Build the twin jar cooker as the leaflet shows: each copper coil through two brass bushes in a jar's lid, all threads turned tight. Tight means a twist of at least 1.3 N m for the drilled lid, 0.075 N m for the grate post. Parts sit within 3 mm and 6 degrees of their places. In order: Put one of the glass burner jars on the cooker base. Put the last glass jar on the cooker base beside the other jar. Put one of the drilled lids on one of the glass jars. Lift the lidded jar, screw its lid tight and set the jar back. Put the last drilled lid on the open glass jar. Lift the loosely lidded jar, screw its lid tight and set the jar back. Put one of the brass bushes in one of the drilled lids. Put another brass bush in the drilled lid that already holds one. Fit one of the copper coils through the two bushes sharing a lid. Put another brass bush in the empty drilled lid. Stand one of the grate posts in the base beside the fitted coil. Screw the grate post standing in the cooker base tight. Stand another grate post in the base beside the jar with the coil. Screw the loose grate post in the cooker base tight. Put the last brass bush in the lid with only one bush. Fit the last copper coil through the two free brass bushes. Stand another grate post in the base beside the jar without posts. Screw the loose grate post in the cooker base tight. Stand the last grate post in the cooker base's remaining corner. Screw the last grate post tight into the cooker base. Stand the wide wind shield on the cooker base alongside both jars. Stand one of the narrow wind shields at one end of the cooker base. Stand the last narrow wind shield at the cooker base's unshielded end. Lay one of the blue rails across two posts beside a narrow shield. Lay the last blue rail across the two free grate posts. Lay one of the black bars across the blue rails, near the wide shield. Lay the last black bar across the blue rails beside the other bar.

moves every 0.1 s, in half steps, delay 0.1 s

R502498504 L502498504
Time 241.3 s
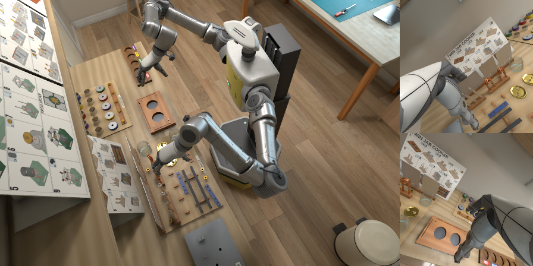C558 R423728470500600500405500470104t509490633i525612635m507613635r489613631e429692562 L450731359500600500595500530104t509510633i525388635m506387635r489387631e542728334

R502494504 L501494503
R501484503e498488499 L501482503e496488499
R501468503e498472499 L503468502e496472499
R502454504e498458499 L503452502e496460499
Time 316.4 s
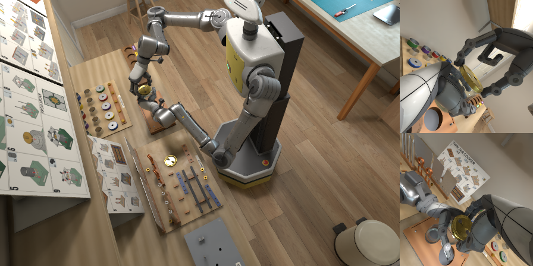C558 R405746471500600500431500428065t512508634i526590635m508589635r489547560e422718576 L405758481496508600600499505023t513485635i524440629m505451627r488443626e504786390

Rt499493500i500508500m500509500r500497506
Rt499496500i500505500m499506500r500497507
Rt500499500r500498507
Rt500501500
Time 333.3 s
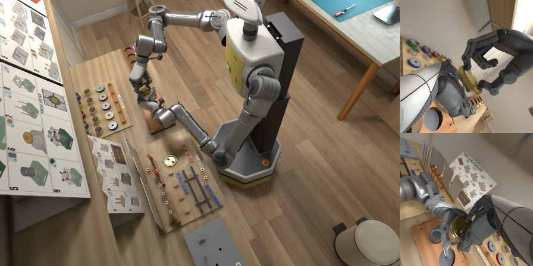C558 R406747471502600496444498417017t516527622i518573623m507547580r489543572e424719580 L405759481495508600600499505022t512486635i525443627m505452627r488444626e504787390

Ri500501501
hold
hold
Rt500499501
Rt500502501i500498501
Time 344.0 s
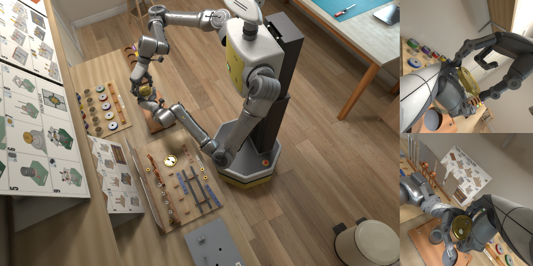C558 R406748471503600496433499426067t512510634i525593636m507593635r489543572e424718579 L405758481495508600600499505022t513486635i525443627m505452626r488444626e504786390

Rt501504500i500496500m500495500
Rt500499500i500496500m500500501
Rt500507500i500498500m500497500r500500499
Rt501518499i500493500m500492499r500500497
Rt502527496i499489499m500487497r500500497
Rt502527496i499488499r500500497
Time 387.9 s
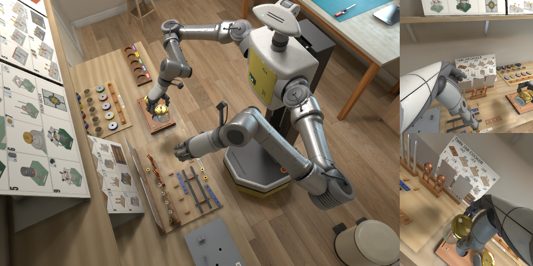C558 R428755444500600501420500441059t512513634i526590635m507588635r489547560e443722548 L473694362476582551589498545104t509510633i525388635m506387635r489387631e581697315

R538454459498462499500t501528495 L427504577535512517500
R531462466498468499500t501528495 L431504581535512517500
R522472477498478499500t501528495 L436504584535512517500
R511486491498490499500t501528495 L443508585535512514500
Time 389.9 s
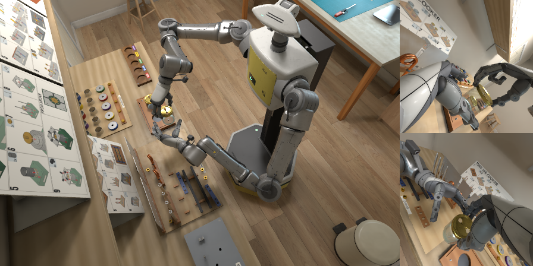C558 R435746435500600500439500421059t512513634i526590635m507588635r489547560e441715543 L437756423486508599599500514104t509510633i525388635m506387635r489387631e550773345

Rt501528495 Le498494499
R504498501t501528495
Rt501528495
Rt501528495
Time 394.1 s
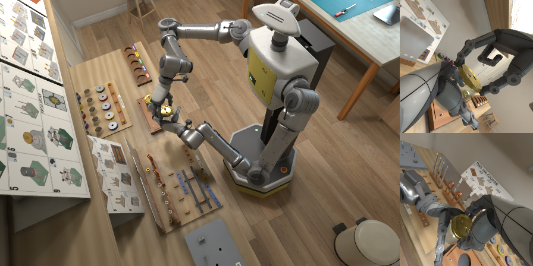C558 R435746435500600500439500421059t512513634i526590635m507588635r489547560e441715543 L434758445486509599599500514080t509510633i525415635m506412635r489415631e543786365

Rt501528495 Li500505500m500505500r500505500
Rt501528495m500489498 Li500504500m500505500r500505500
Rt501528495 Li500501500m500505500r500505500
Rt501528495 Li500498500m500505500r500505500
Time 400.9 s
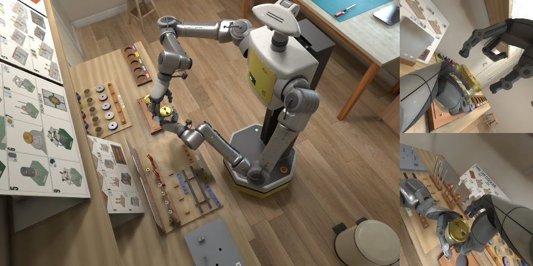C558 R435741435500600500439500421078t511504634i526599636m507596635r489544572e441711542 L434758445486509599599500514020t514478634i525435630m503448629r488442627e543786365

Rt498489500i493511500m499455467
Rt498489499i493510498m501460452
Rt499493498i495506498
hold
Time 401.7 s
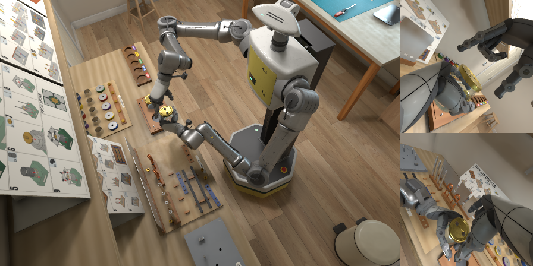C558 R435741435500600500439500421073t509490633i517612634m507547580r489544572e441711542 L434758445486509599599500514020t514478634i525435630m503448629r488442627e543786365

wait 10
R503498500500490500500t500502501i499496501
R503500500500478500500t501507501i499491501
R503500500500472500500t502511501i500489501
R503500500500470500500t502512500i500489500
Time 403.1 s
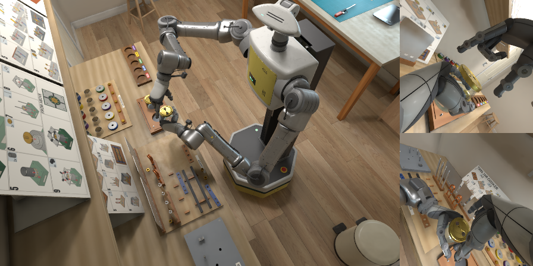C558 R435741435500600500447500415065t510495634i516605635m507547580r489544572e441711544 L434758445486509599599500514020t514478634i525435630m503448629r488442627e543786365

R504500498498468499500t501510500i500490499
R504500498498468499500t502509496i500490495
R503500500498470499500t502509493i500490492
R503500500500470500500t502509490i500491490
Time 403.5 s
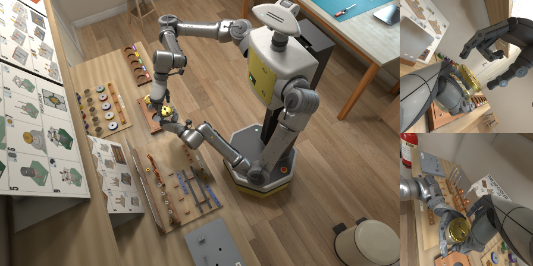C558 R436741435501600500467500405043t512510632i516590632m507547580r489544572e442711546 L434758445486509599599500514020t514478634i525435630m503448629r488442627e543786365

R503502500500470500500t502509492i500491493
R504500498500470500500t502510495i501491497
R503500500501470498500t502509498i501496499
R504500498500470497500i501496500
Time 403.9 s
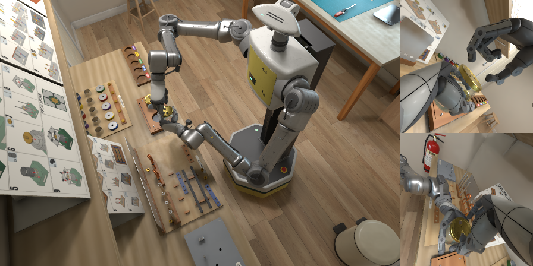C558 R436742435501600500486500401027t515520623i517579624m507547580r489544572e442711546 L434758445486509599599500514020t514478634i525435630m503448629r488442627e543786365

R503500500498470499500i500497500
R503500500500470500500t498495503i500497500r500500499
R503500500500468500500t500506498i502488496m500500497r500500497
R504500498500468500500t500503499i500499500m500500501r500499500
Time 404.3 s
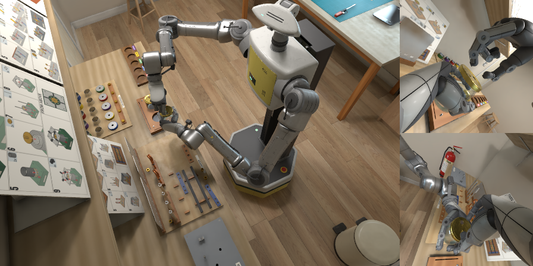C558 R436742435502600500510500401021t515523624i517574623m507547580r489544571e441712544 L434758445486509599599500514020t514478634i525435630m503448629r488442627e543786365

R504502498500470500500i499503501m500500501r500500501
R504500498501470498500
R503500500501470498500
R504500498500470500500
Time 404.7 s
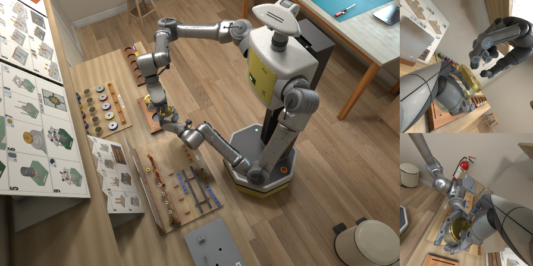C558 R436743435502600501532500405017t516528622i517574623m507547580r489544571e440713540 L434758445486509599599500514020t514478634i525435630m503448629r488442627e543786365

R503500500500472500500
R503500500501476498500
R503506500501486498500
R503510500
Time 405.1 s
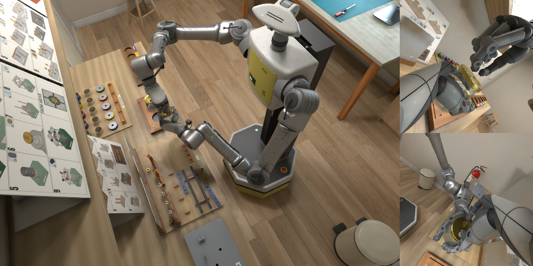C558 R436743435502600501549500413017t516528622i517574623m507547580r489544571e439714537 L434758445486509599599500514020t514478634i525435630m503448629r488442627e543786365

R503512500
R503512500
R503514500
R503512500
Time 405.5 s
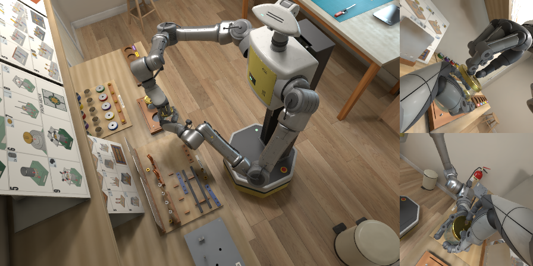C558 R436746435503600501550500413017t516528622i517574623m507547580r489544571e440715537 L434758445486509599599500514020t514478634i525435630m503448629r488442627e543786365

R504510501
hold
hold
Ri500502502
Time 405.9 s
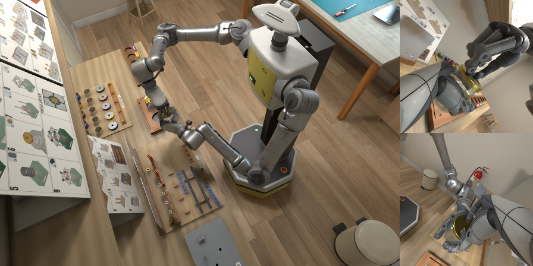C558 R436747435503600501550499413016t516528622i518573622m507547580r489544571e440716537 L434759445485507599599500515021t514478634i524435630m503448629r488442627e544786366

hold
R501508498i499503502
R501510498t500499501i499503502
R500510500
Ri499504503
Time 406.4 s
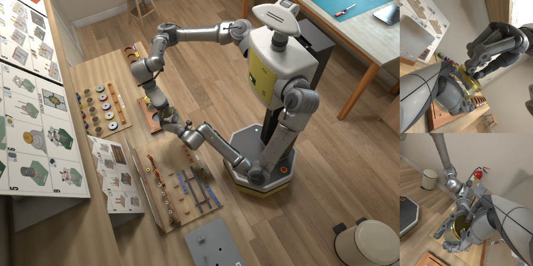C558 R436747434503600501550499413015t516528622i518572623m507547580r489544571e440716537 L434759445486507599599500514020t514478634i524435630m503448629r488442627e544786365

hold
Rt500498501i499505502
R504510501502500501500t500501500i500500501
Rt501504500i501496500
hold
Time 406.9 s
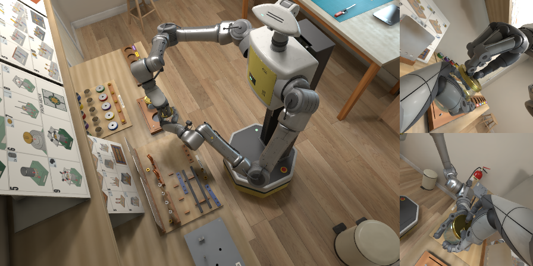C558 R436747434503600500550499413014t516529622i518572623m507547580r489544571e440716537 L434759445486506599599500514021t514478634i524435630m503448629r488442627e543786365

R503508500t501504501i500496501
Rt501504501i500497501
Ri500496501
Rt501503501i500501500
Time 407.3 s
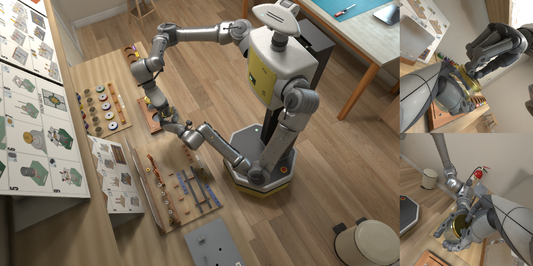C558 R435747434502600501550500413007t517534622i518567624m507547580r489544571e440716537 L434759445485507599599500515020t514478634i524435630m503448629r488442627e544786366

Rt501504501i500501500
hold
Rt500499501i500498500
Rt500502500i501495498m500500498r500500499
Ri501494498m500500496r500500497
Rt500503500r500500497
Ri500496499m500500497r500500497
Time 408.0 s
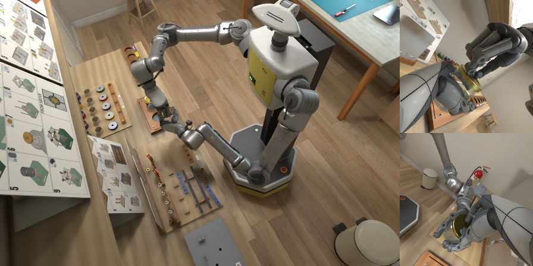C558 R435748434502600501550500413006t517534621i519566623m507547577r489544569e440716537 L434759445485507599599500515020t514478634i524435630m503448629r488442627e544786366

Rm500500497r500500497
hold
Rm500500498r500501498
hold
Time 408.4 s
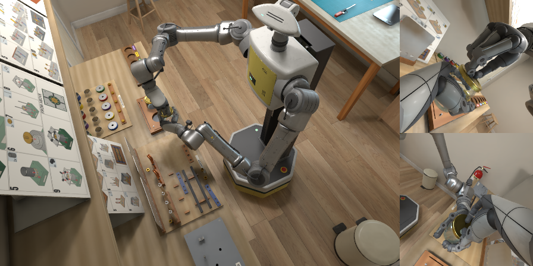C558 R435748434502600501550500413006t517534621i518566623m507547573r489544565e440716537 L434759445486507599599500515020t514478634i524435630m503448629r488442627e543786366

R504512498503502500500
R505518494504504501500
R506518490506504500500
R508516488507506501500
R508514488507512501500e498494490
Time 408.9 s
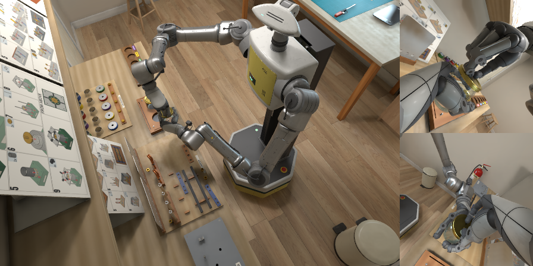C558 R436748433502600504548502412007t517532621i519564622m507547573r489545565e439716534 L434759445485506599599499515020t514478634i524435630m503448629r488442627e544786365

R508512488506518502500t500507500i500497499m500501499r500500499
R506512492504526501500t501508499m500501498r500501498
R505512494502530501500t501510499i501497499m500501497r500501497
R505512497499532502500
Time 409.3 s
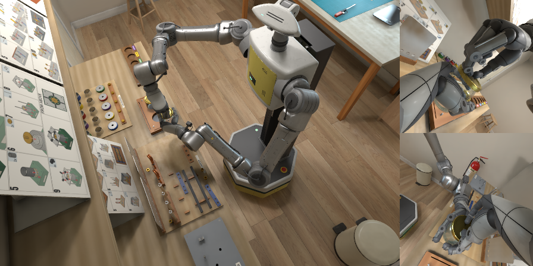C558 R436749432501600508535507406009t516530621i519562622m507548571r489545563e439713535 L434759444485505599599499515020t514478634i524435630m503448629r488442627e544786365

R504512498499534502500
R506512500500534500500t501511499m500500498r500501499
R507512498500534500500
R505512497499532502500
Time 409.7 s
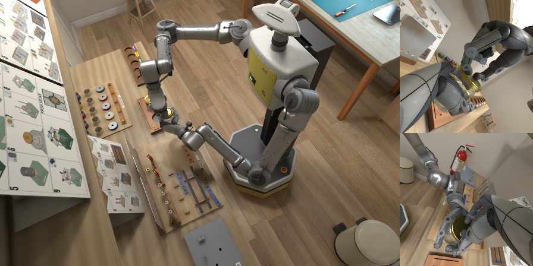C558 R436749432501600508512507401009t516530621i520561622m507548569r489546561e440713538 L434759444485506599599499515020t514478634i524435630m503448629r488442627e544786365

R505512497499532502500
R507512498499534502500
R507512498499534502500
R507512498499534502500
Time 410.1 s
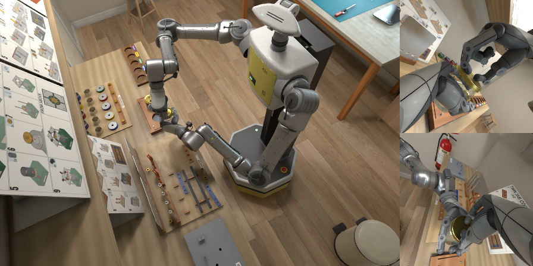C558 R436749432501600507490507401009t516529622i520561621m507548568r489547561e440713540 L434759444486505599599499514020t514478634i524435630m503448629r488442627e544786365

R505512497500532503500t501509499i499502501m500500501r500499500
R505512497502522501500t501509499m500500502r500499502
R505510497500510500500t501509499m500499503
hold
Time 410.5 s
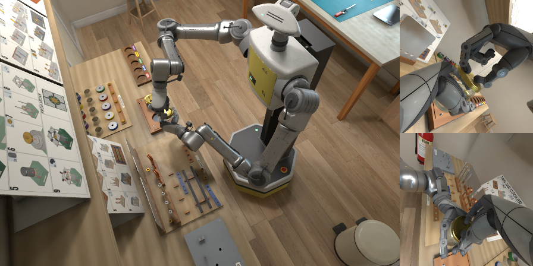C558 R436749432501600507474507404009t516529622i521560621m507548570r489546562e440713540 L435759444486505599599500514020t514478634i524435630m503449628r488442627e544785364

hold
R507514498500514500500
R507516498500522500500t501509499m500500501r500499501
R507514498499526502500
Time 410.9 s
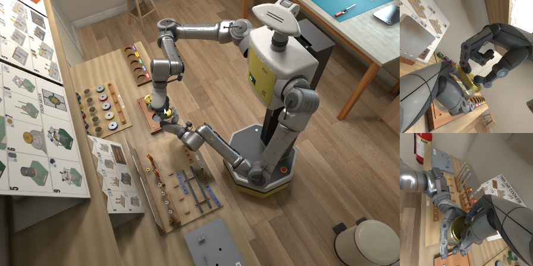C558 R436749432501600507470507405009t516529622i521560621m507547571r489546563e440713539 L435759445487505599599500513020t514478634i524435630m503449628r488442627e544785364

R507514498500528503500
R507514498500528503500
R505514497499528502500
R505514497499520502500t501511499i498501501m500500499r500501499
